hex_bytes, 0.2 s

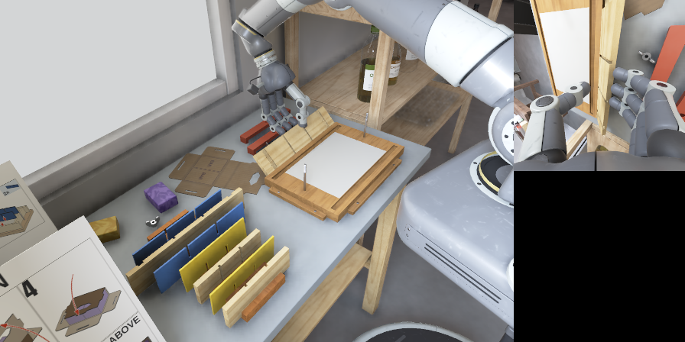R 68 586 942, 38 86 -34, -65 51 57, 36, tips 0 -28 175, 30 31 178, 0 31 178, -30 31 177. Camera 675, -4 62 78, 100 6 0

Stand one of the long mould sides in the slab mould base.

800800800800800800C4C800800800800800800800800800800800800
